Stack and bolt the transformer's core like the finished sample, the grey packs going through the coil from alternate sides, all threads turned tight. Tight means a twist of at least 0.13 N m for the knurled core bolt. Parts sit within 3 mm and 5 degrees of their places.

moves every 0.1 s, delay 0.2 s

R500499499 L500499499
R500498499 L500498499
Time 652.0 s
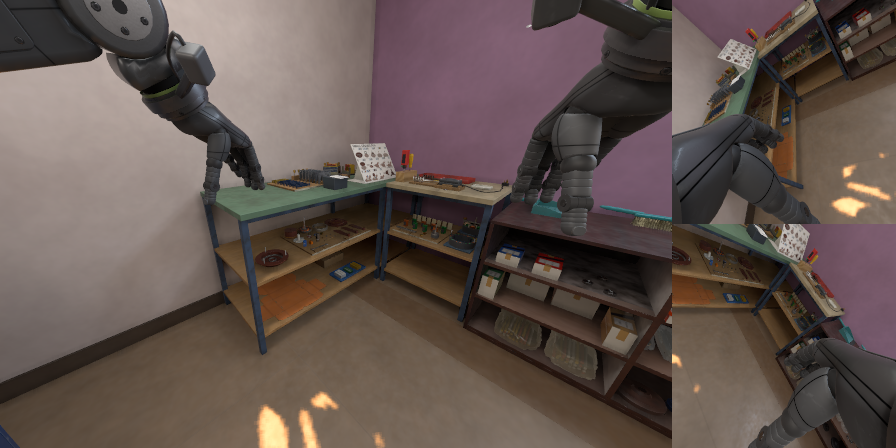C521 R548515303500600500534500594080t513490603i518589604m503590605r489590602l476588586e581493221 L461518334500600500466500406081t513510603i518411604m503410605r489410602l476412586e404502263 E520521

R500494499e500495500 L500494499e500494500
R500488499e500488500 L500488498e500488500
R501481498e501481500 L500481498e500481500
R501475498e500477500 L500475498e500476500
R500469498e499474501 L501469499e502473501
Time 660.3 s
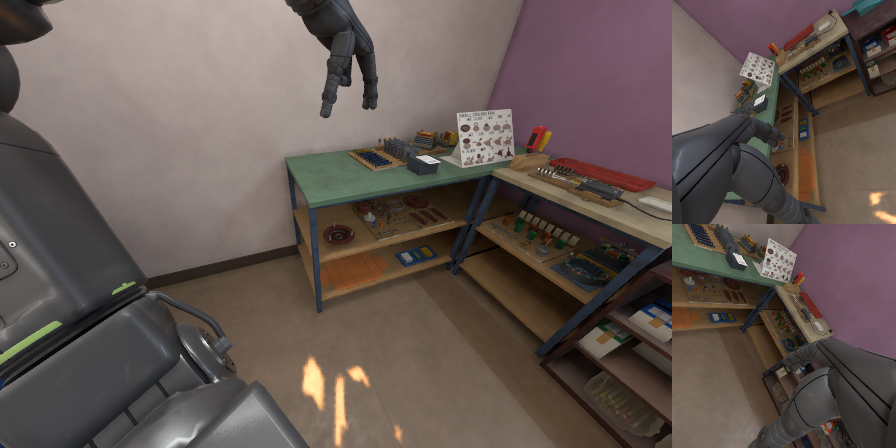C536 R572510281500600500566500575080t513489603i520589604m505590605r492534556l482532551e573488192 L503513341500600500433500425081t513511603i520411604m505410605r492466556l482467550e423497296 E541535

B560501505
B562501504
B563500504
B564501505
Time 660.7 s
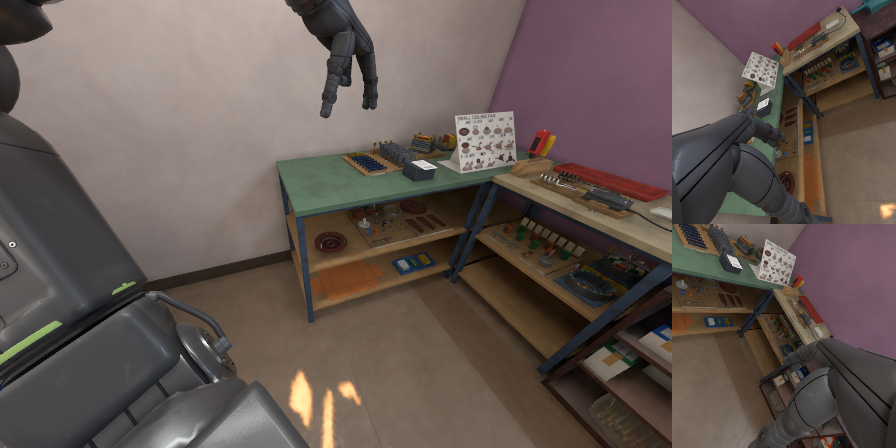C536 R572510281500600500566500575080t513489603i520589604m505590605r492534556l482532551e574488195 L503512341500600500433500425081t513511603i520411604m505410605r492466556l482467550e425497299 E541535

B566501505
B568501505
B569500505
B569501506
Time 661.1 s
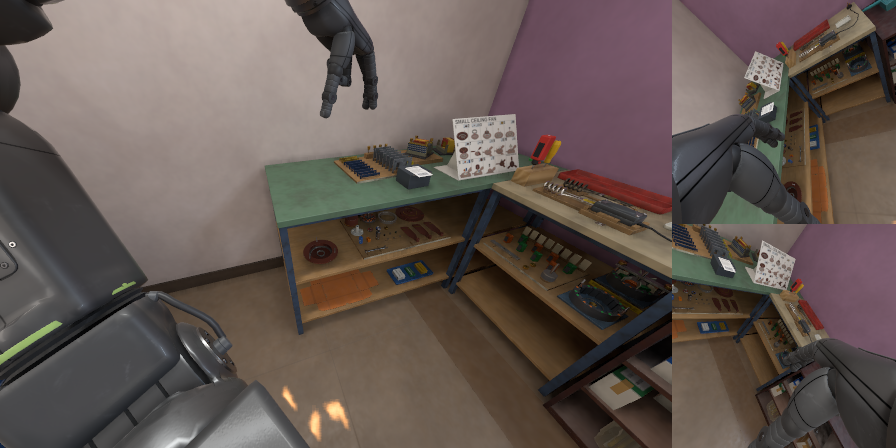C536 R572510281500600500566500575080t513489603i520589604m505590605r492534556l482532551e572488192 L503512341500600500433500425081t513511603i520411604m505410605r492466556l482467550e423497296 E541535

B570501505
B571501505
B571501505
B571501506
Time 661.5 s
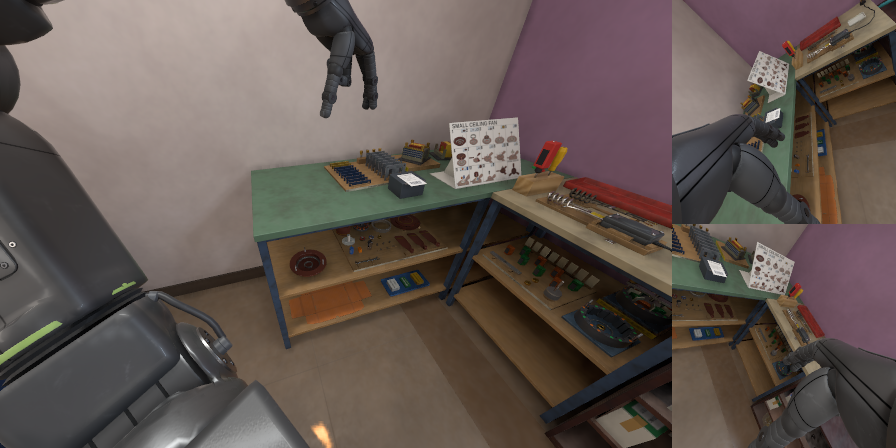C536 R572510281500600500566500575080t513489603i520589604m505590605r492534556l482532551e572488192 L503513341500600500433500425081t513511603i520411604m505410605r492466556l482467550e423497296 E541535

B572501506
B572501506
B572501505
B572501505
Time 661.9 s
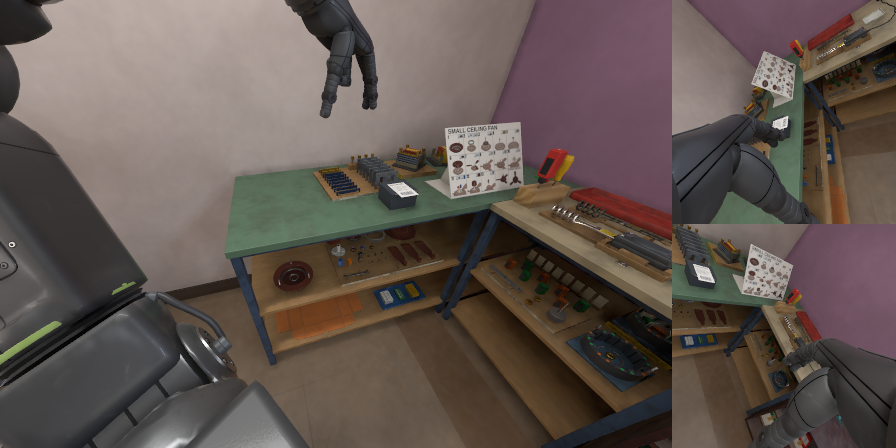C536 R572510281500600500566500575080t513489603i520589604m505590605r492534556l482532551e573488192 L503513341500600500433500425081t513511603i520411604m505410605r492466556l482467550e423497296 E541535

B572501505
B571501506
B570501505
B569501505
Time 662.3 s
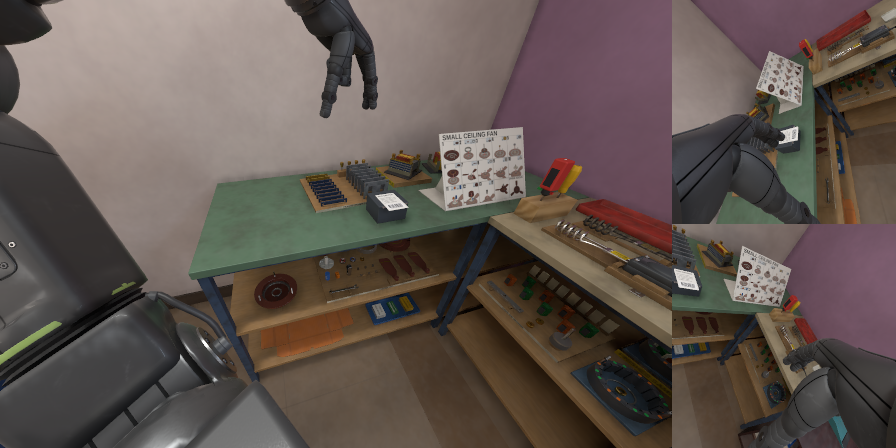C536 R572510281500600500566500575080t513489603i520589604m505590605r492534556l482532551e572488192 L503513341500600500433500425081t513511603i520411604m505410605r492466556l482467550e423497296 E541535

B568500505
B567500506
B566501505
B565501505
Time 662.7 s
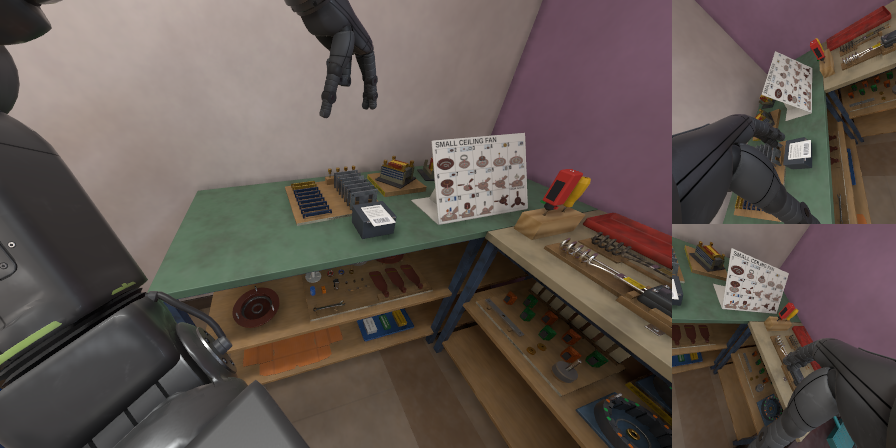C536 R571510281500600500566500575080t513489603i520589604m505590605r492534556l482532551e572488192 L503513341500600500433500425081t513511603i520411604m505410605r492466556l482467550e423497296 E541535

B563501505
B562501505
B560501504
B558500504
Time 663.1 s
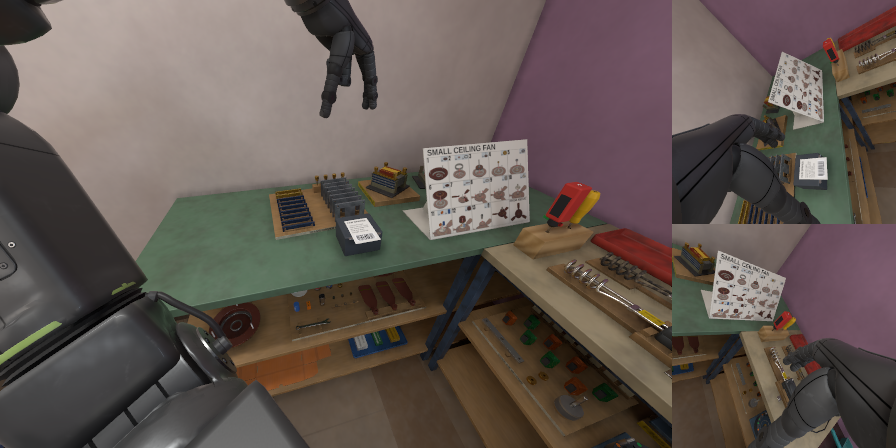C536 R571510281500600500566500575080t513489603i520589604m505590605r492534556l482532551e572488192 L503513341500600500433500425081t513511603i520411604m505410605r492466556l482467550e423497296 E541535

B556500504
B554501504
B551501504
B549501504
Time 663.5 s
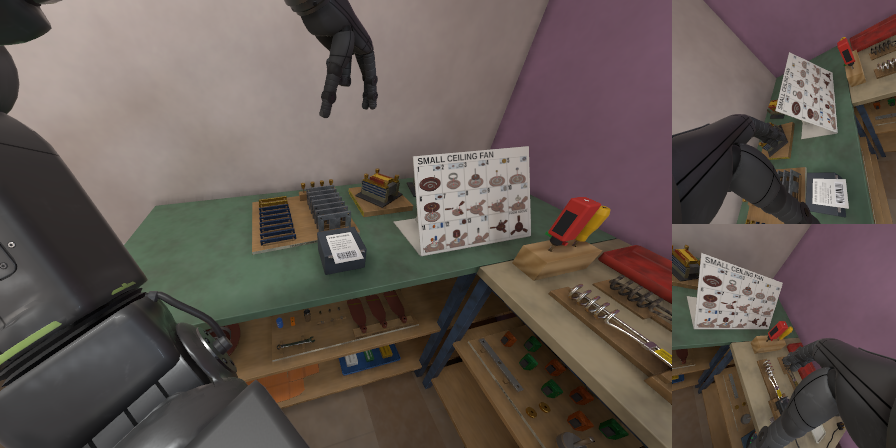C536 R571510281500600500566500575080t513489603i520589604m505590605r492534556l482532551e572488192 L503513341500600500433500425081t513511603i520411604m505410605r492466556l482467550e423497296 E541535

B547500504
B544500503
B541500503
B539500503
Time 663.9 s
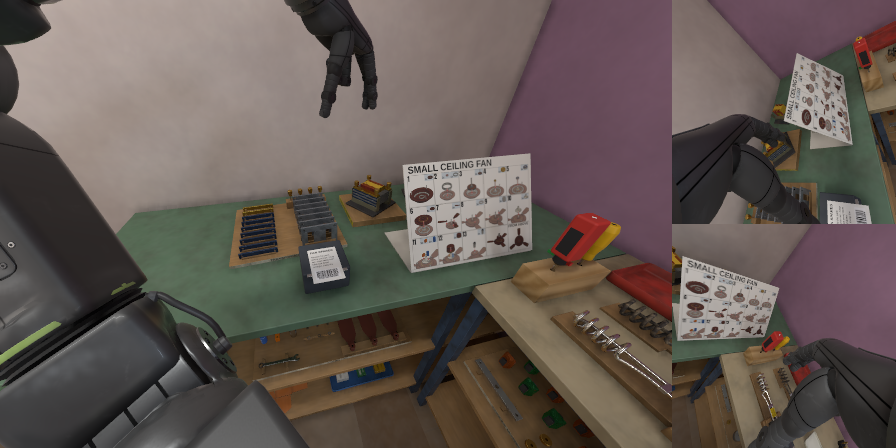C536 R571510280500600500566500575080t513489603i520589604m505590605r492534556l482532551e574488193 L503513341500600500433500425081t513511603i520411604m505410605r492466556l482467550e425497297 E541535

B536500503
B533500502
B530501502
B527501502
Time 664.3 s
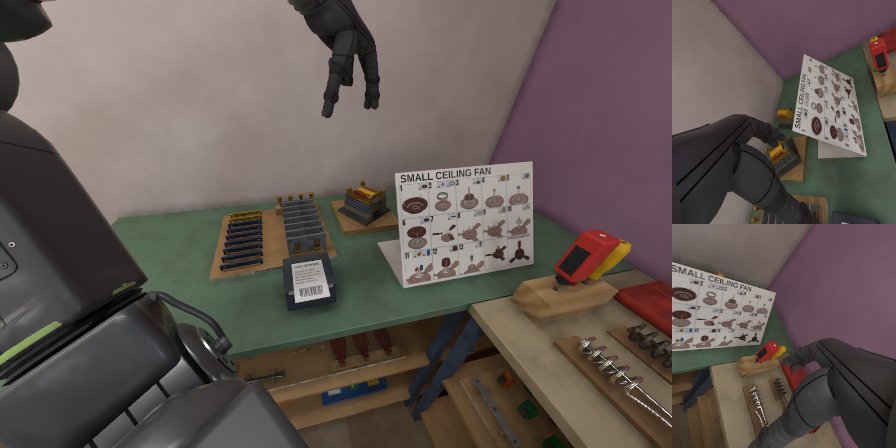C536 R572509280500600500566500575080t513489603i520589604m505590605r492534556l482532551e574488191 L504512341500600500433500425081t513511603i520411604m505410605r492466556l482467550e425496296 E541535

B524501502
B521500502
B518500501
B514500501
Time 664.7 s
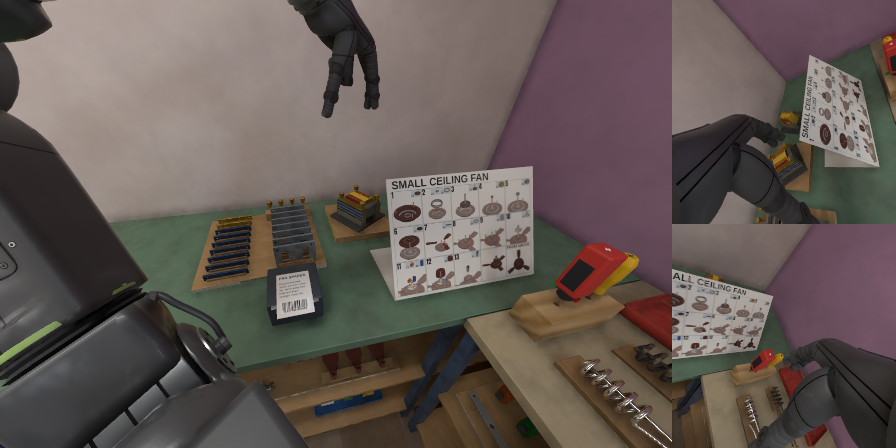C536 R572509280500600500566500575080t513489603i520589604m505590605r492534556l482532551e575488192 L504512341500600500433500425081t513511603i520411604m505410605r492466556l482467550e426496296 E541535

B511500501
B508500501
B505500500
hold
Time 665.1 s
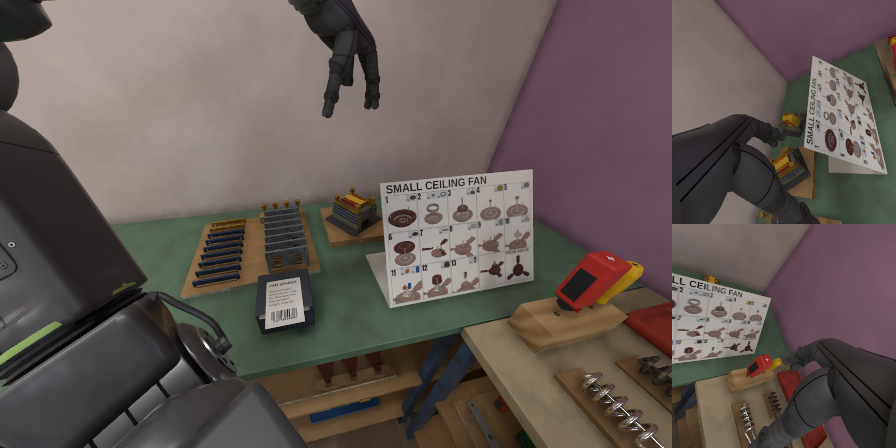C536 R572509280500600500566500575080t513489603i520589604m505590605r492534556l482532551e574488191 L504512341500600500433500425081t513511603i520411604m505410605r492466556l482467550e425496296 E541535

hold
hold
hold
hold
